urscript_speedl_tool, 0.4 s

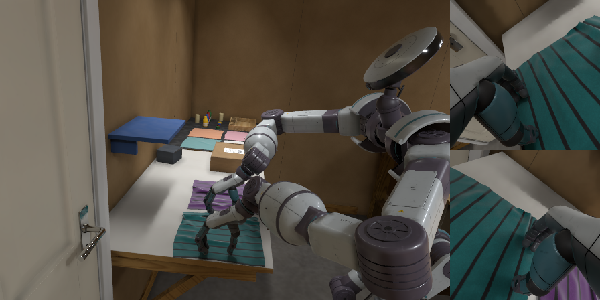R 33 639 1127, 0 100 0, -100 0 4, 60, tips 21 18 153, 30 98 154, 6 98 154. L 23 641 893, -1 100 -1, 100 1 -3, 59, tips 21 -18 153, 30 -98 154, 6 -98 154. Base. Camera 1509, 2 32 95, 100 -7 0

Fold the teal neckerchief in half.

speedl(in_tool([-0.002, 0.000, 0.005, 0.00, 0.00, 0.00]), a=5) # right
rq_move(127) # right
set_thumb([0.000, 0.000, 0.000]) # right
set_index([0.000, 0.000, 0.000]) # right
set_middle([0.000, 0.000, 0.000]) # right
speedl(in_tool([0.000, 0.002, 0.007, 0.00, 0.00, 0.00]), a=5) # left
rq_move(127) # left
set_thumb([0.000, 0.000, 0.000]) # left
set_index([0.000, 0.000, 0.000]) # left
set_middle([0.000, 0.000, 0.000]) # left
set_base([0.000, 0.000, 0.000])
